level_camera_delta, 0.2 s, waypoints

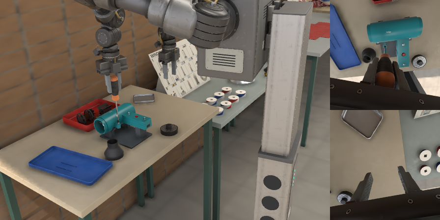R -4 640 1694, 0 100 -1, 60 0 80, 56. L -222 556 1342, -1 100 -1, 84 1 54, 29. Base. Camera 791, -2 44 90, 100 4 0

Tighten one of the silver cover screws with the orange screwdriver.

R500499500500500500500 L502502500500613499471 B500500500
